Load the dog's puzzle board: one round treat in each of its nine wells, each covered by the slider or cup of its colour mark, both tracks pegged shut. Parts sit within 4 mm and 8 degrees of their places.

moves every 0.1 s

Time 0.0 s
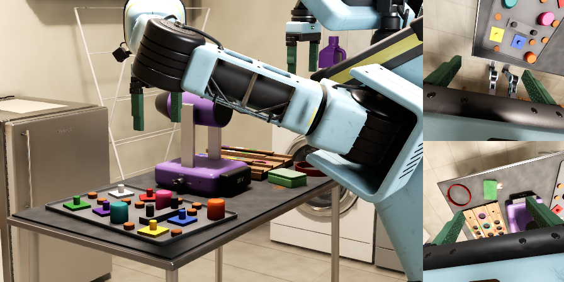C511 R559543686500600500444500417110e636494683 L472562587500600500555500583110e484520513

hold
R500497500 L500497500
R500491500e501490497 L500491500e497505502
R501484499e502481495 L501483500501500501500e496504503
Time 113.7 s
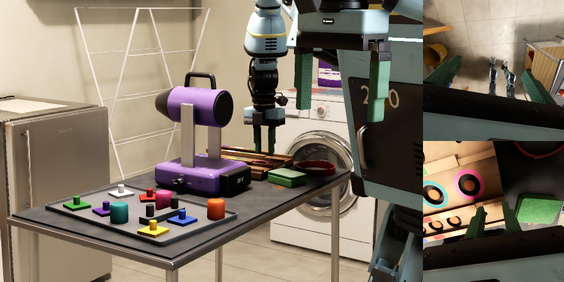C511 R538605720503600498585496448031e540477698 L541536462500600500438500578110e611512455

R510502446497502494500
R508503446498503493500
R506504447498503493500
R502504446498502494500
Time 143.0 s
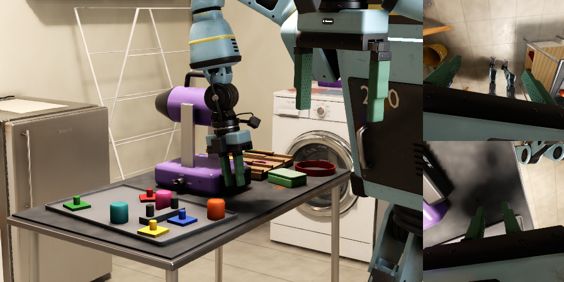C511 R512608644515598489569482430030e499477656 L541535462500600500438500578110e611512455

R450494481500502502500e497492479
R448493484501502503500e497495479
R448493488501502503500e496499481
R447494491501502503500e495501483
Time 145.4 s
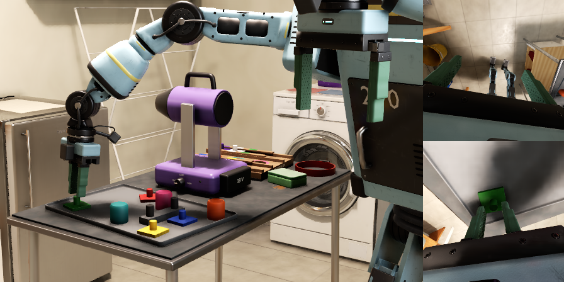C511 R418613637490599492565500424030e485511641 L541536462500600500438500578110e611512455

R500511500
R500506500
R500503500
R500502500
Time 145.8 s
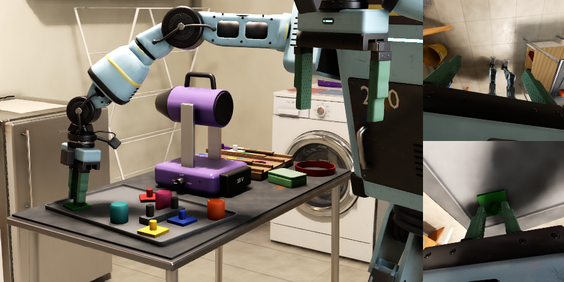C511 R418616637490599491565500424030e484513641 L541535462500600500438500578110e611512455

R500501500
hold
R500500500500500500479
hold
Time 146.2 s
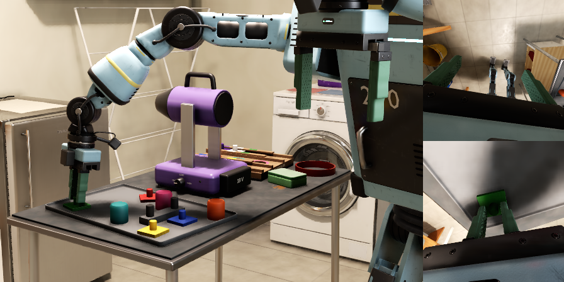C511 R418616637490599491565500424019e484514641 L541535462500600500438500578110e611512455

hold
hold
R500499500
R500492500
R502482499
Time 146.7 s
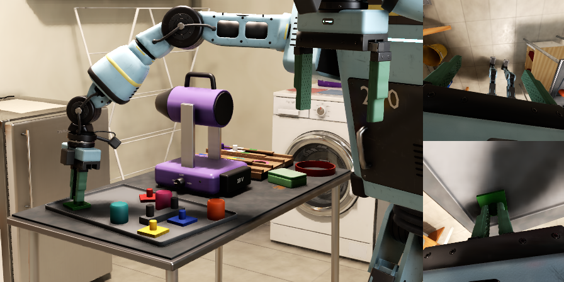C511 R418615637490599491565500424015e484512641 L541536462500600500438500578110e611512455

R512470498
R524463496
R538468494501499499500
R548478493501498498500
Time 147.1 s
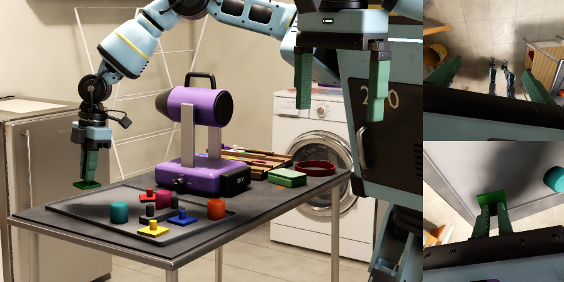C511 R428601635489599491565500424015e489493643 L541535462500600500438500578110e611512455

R553487493500498498500
R554493493499499498500
R555495493498499498500
R555496494497498498500
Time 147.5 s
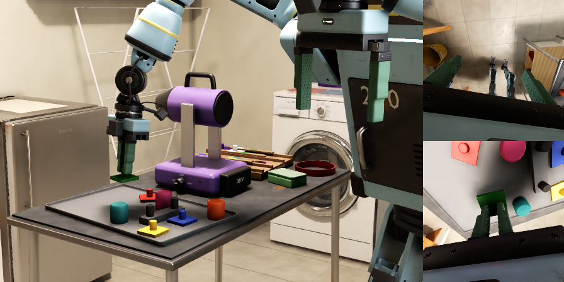C511 R451597633491599490567498425015e496477645 L541536462500600500438500578110e611512455

R556497495496498498500
R556499497496498498500
R555502499496498498500
R555504501495497498500
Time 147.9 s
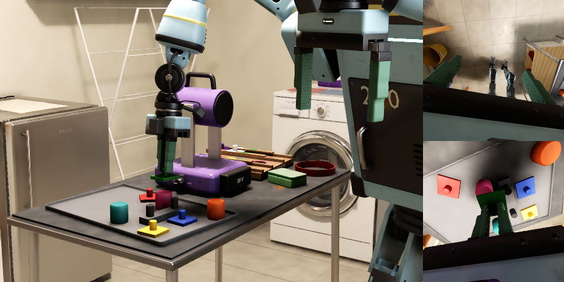C511 R475597632494599484569493428015e503470651 L541536462500600500438500578110e611512455

R555507504495497498500
R554509508495497497500
R552511512495497497500
R552512516496497498500
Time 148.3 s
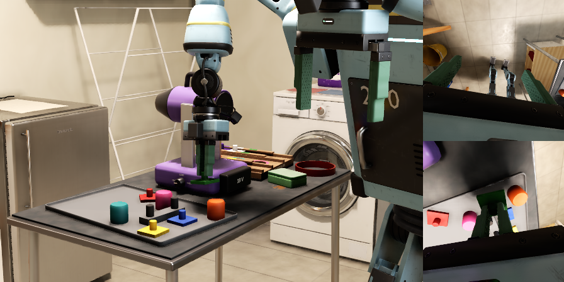C511 R498600636498597477572485432015e507472665 L541536462500600500438500578110e611512455

R550512521497496498500
R548510525497496497500
R545507530498496497500
R543504535499495497500
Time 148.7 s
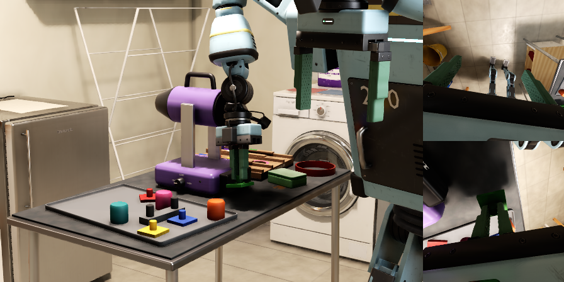C511 R519605647502596472575480437015e516477681 L541536462500600500438500578110e611512455

R539501540501495498500
R536499544501496498500
R534497547502496498500
R532496548503496498500e547492519
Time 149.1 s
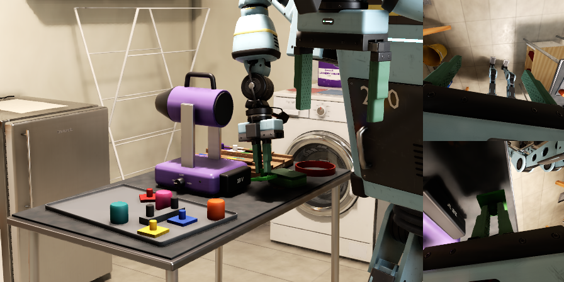C511 R534604666506596473579479442015e533476694 L541536462500600500438500578110e611512455

R528496550504496498500e547492514
R525496552505496499500e545494510
R522496553505496500500e540495506
R519496554506497501500e537497505
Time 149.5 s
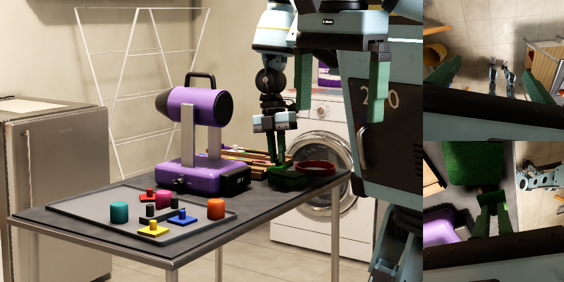C511 R545603688508598479582482446015e554473699 L541535462500600500438500578110e611512455

R515497555507497502500
R512497556507498503500
R509498556507498503500
R506498557508498503500e516507504
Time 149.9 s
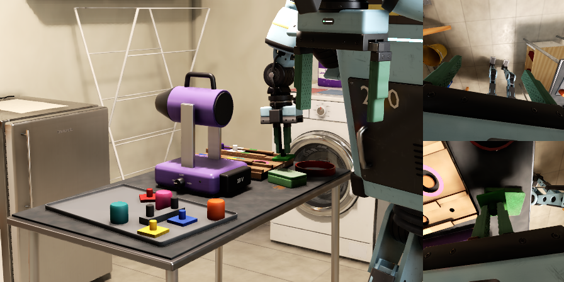C511 R550602712505599489584490447015e568475702 L541536462500600500438500578110e611512455

R504499557508498503500e508509505
R502500556507499503500e508512507
R501501555506499503500
R500502552505499502500
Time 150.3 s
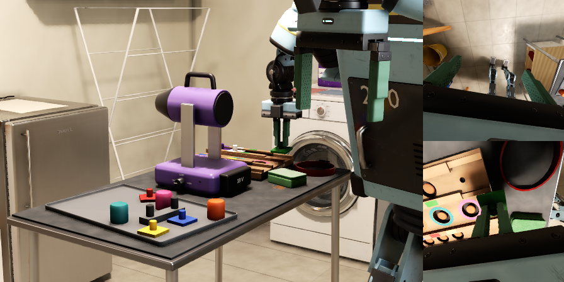C511 R551602736500600499586499448015e573480705 L541535462500600500438500578110e611512455

R500503539
R500503525502499500500
R500502512
hold
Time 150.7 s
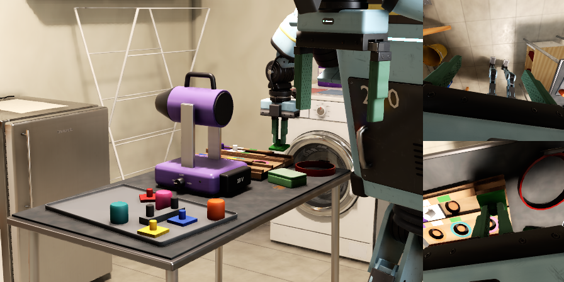C511 R551603749499600502586501449015e575487707 L541536462500600500438500578110e611512455

hold
R500499500
R500501500
R500509500
R499516500
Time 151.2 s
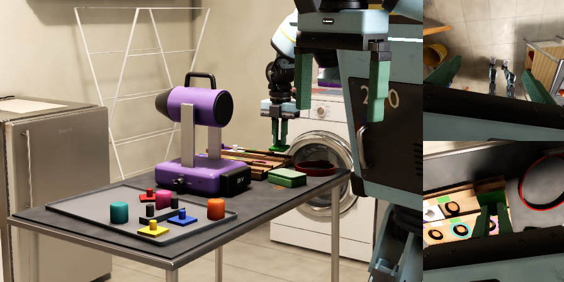C511 R551604749500600502586501449015e574487708 L541536462500600500438500578110e611512455

R499515500
R500511500
R499505499
R498502497
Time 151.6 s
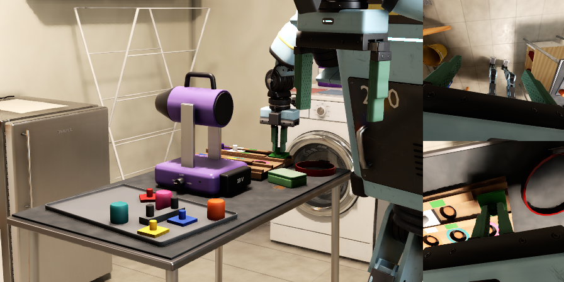C511 R551609748499600502586501449015e573491709 L541535462500600500438500578110e611512455

R499501498497500501500
R500502499494500503500
R500503500493501504500
R501504500493501504500
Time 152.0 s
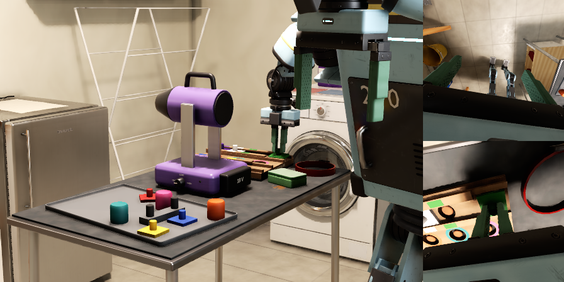C511 R551610748496600495586501449015e577495710 L541535462500600500438500578110e611512455

R501504500495500503500
R500504500497500502500
hold
R500501500
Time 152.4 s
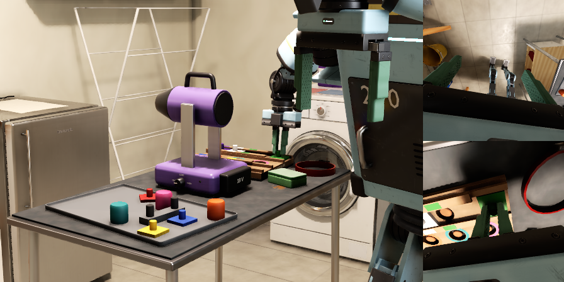C511 R551611748493599490586501449015e580499711 L541536462500600500438500578110e611512455

hold
hold
R500501500500500500510
R500501500500500500506
hold
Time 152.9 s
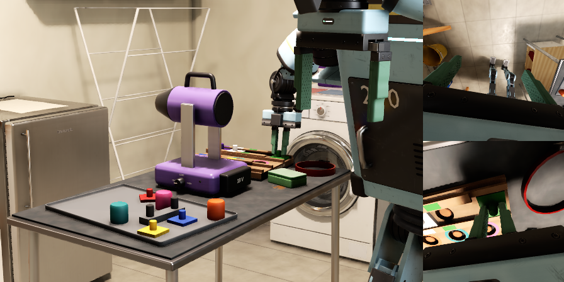C511 R551612748493599489586501449021e581499711 L541536462500600500438500578110e611512455

hold
R496500502
R490499506
R481499512e491510503
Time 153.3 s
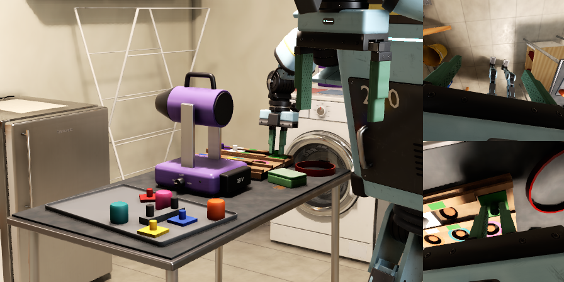C511 R548611750493599490586501449021e579499711 L541536462500600500438500578110e611512455

R472500518
R465500521
R462500522
R468500519
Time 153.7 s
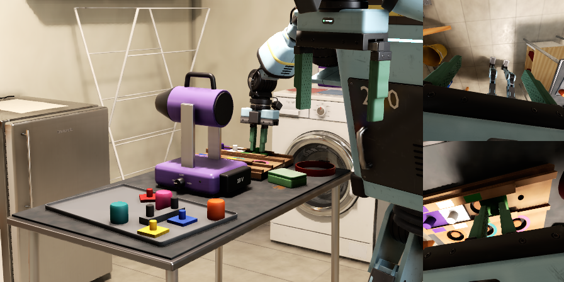C511 R533611759493599489586500449021e569507713 L541535462500600500438500578110e611512455

R477500514
R487499508
hold
hold
hold
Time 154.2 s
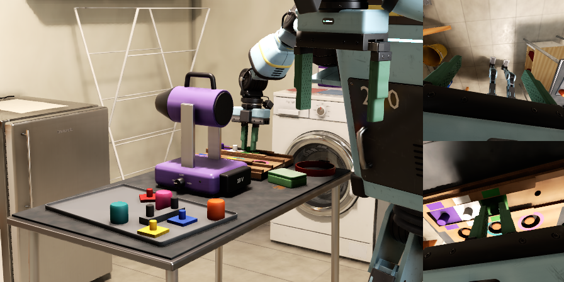C511 R529611761493599489586500449021e564511714 L541535462500600500438500578110e611512455

R500492501
R501484498
R508483483501500501500
R515487467502500501509
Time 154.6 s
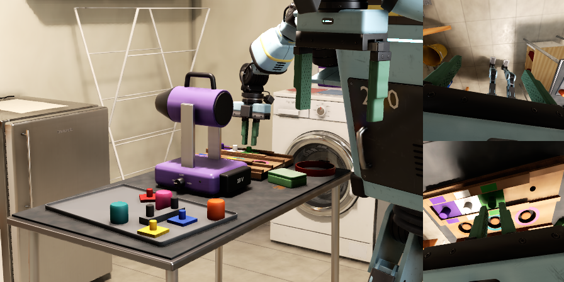C511 R530606759493599490586501449021e566504713 L541535462500600500438500578110e611512455

R519491457503501501500
R520496453503501501500e519463488
R519500451502500501500
R518501450502500499500
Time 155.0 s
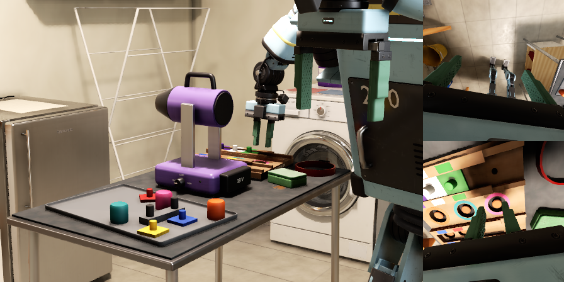C511 R538604739491599495585505448030e574487708 L541535462500600500438500578110e611512455

R517502449502501497500
R516502448501501496500
R512502448499500495500
R509502447499500494500
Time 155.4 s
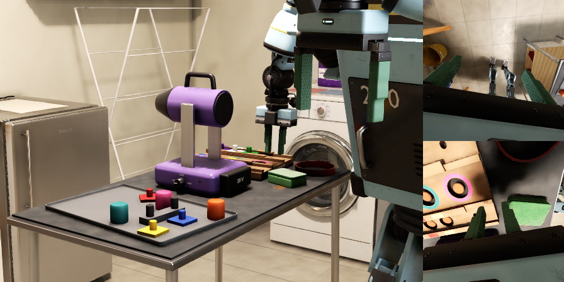C511 R545605717497600497585502448030e562476702 L541536462500600500438500578110e611512455

R505503447499501493500
R501504449499501492500
R497504451499501492500
R493504453500501493500
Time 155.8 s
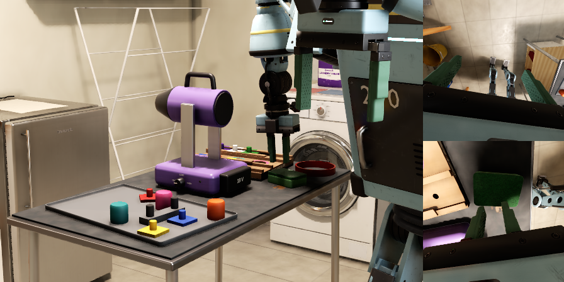C511 R546606695508600497584492447030e536475694 L541536462500600500438500578110e611512455

R488504455500501493500e446510473
R485504457500502493500
R481504458500501495500
R477503458500501496500e463506467
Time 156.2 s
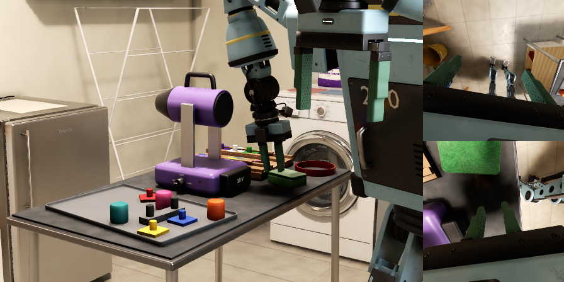C511 R540608676517598498582484445030e514479681 L541535462500600500438500578110e611512455

R473502458500501496500e468504464
R469501456499502497500
R468500457499502498500
R466498457
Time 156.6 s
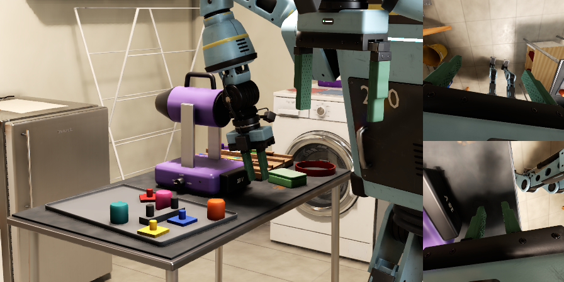C511 R528608657522597497580480443030e501479662 L541536462500600500438501578110e611512455

R465495457499501501500
R465493458498502504500
R464491459497502506500
R462490460496503507500
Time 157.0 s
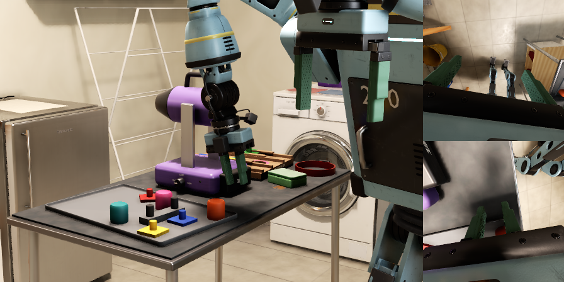C511 R514605638518598495580482442030e498475644 L541535462500600500438500578110e611512455

R464491464496503508500
R474494475496502507500
R484497487498501505500
R489498492498501504500
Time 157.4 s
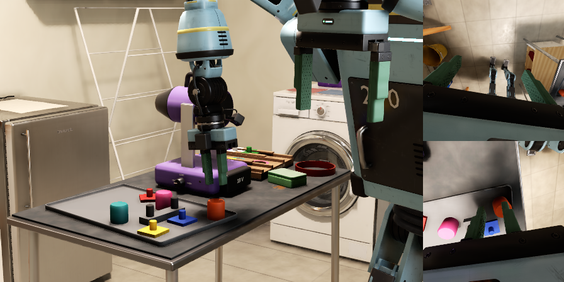C511 R502603627509599490579487440030e499472639 L541536462500600500438500578110e611512455

R490498493499500504500
R490498492499500503500
R490498492499501503500
R484499489499502505500e500501505
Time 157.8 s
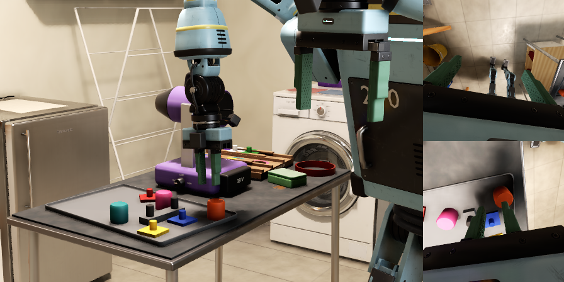C511 R498602623504599488579490440030e500471640 L541536462500600500438500578110e611512455

R477500485499502507500e499504508
R473504481500502507500e495507501
R471509478501502507500
R477511480502501505500
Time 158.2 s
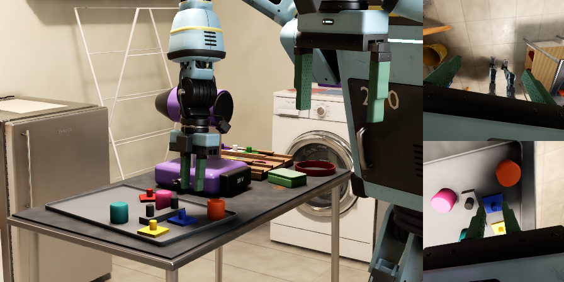C511 R487603615493599488578498437030e497474639 L541535462500600500438500578110e611512455

R487512485e490515488
R494508491501500500500e494509494
R498503497e498503499
Re499501501 Le501498500
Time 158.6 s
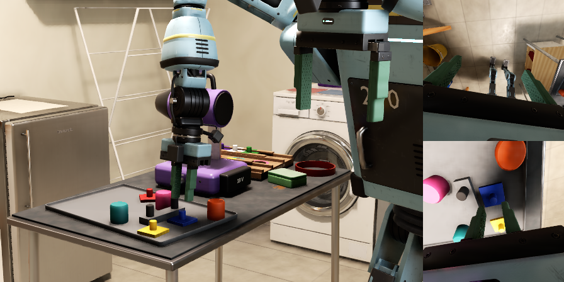C511 R484607611492599490578500437030e495478635 L541536462500600500438500578110e611512455

hold
hold
hold
hold
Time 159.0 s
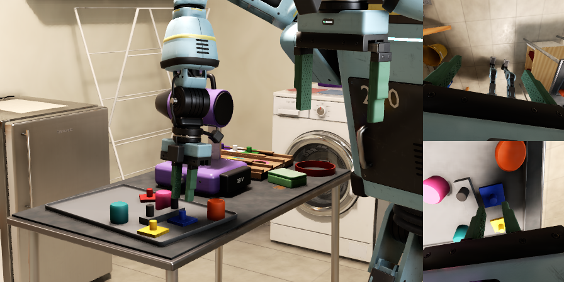C511 R484607611492599490578500437030e495478635 L541536462500600500438500578110e611512455

hold
R499499500
hold
hold
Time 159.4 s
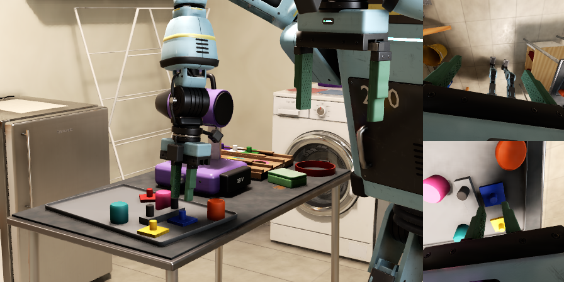C511 R483607611492599490578500437030e495478635 L541535462500600500438500578110e611511455

hold
R500509500
R501517500e491521523
R501519501e490527527
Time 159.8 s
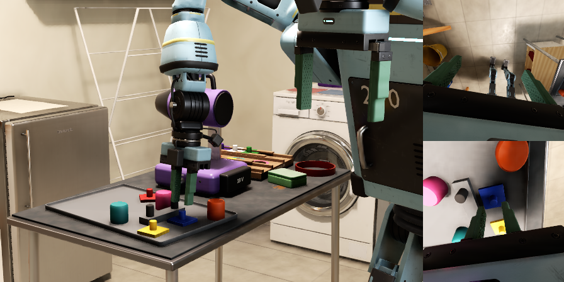C511 R484610611492599490578500437030e493482639 L541536462500600500438500578110e611512455

R500517501e493524523
R499510499500500501500e495517516
R502510501e496514511
R499502498e500505510
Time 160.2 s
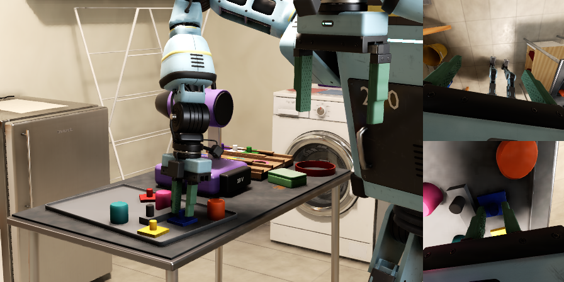C511 R483616611492599490578500437030e490490646 L541536462500600500438500578110e611512455

Re500505508
hold
hold
hold
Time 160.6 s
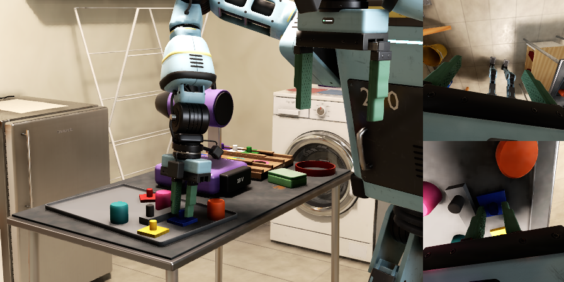C511 R483616611492599490578500437030e490492648 L541535462500600500438500578110e611512455

R500500500500500500479
hold
hold
hold
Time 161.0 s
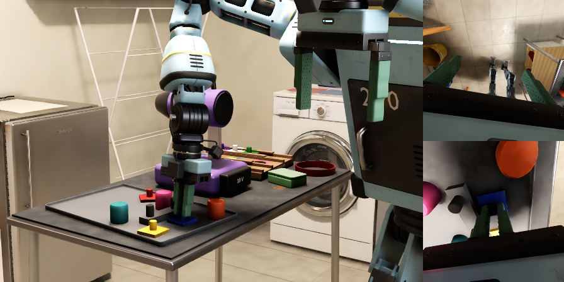C511 R483616611492599490578500437015e490492648 L541535462500600500438500578110e611512455

R500496501
R500489501e504490502
R504478503e511483513 Le502497501
R510467508499500500500e519472523
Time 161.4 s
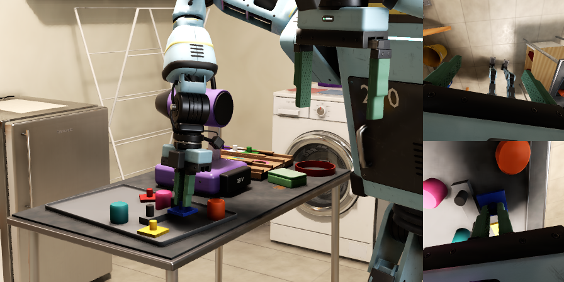C511 R484609612491599490578500437015e493487651 L541535462500600500438500578110e612511455

R520466518497500499500e526475535
R527469524495499498500e532475542
R533480530494498498500e532481539
R537493534494498497500
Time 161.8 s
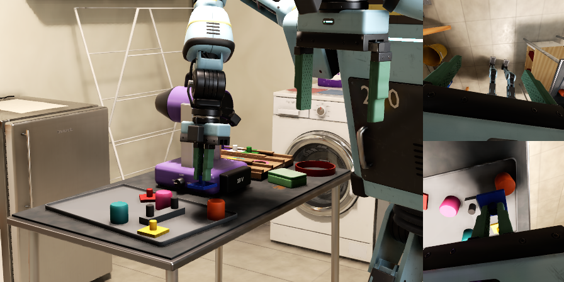C511 R496598624494598482579494439015e505477667 L541536462500600500438500578110e611511455

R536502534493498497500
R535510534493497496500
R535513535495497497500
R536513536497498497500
